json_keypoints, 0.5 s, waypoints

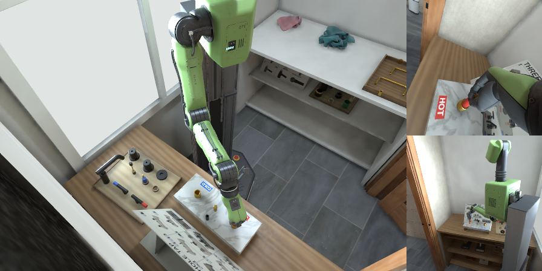R 579 -190 155, -4 -4 -100, 100 -3 -4, 0, tips 15 41 123, 23 53 125, 6 47 123, -10 43 56. Camera 899 -415 1160, -58 20 -79, 37 93 -3
{"arm": {"points": [583.4, -184.5, 274.4, 568.8, -189.6, 155.0, 588.8, -190.3, 154.3], "thumb": [14.7, 41.0, 123.3], "index": [23.5, 52.9, 124.8], "middle": [5.9, 46.5, 122.6], "ring": [-9.8, 42.6, 55.9]}}

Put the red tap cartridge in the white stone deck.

{"arm": {"points": [581.8, -185.8, 263.9, 565.7, -191.3, 144.7, 585.7, -192.0, 143.7], "thumb": [16.3, 52.7, 119.4], "index": [22.3, 47.4, 122.8], "middle": [5.9, 44.8, 121.8], "ring": [-9.8, 43.6, 55.5]}}
